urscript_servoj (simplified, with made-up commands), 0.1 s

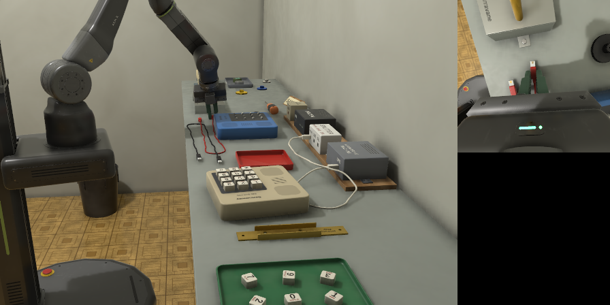R joints -16 43 93 29 31 -79, 547 139 816, 19 31 -93, 94 -32 8, 11. Torso joints 413. Base. Camera 75 -1427 1242, 30 89 -33, 95 -32 0
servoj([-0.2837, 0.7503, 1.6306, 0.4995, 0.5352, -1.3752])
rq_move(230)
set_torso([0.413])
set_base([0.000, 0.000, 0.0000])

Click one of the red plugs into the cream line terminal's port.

servoj([-0.2861, 0.7445, 1.6324, 0.4928, 0.5353, -1.3580])
rq_move(255)
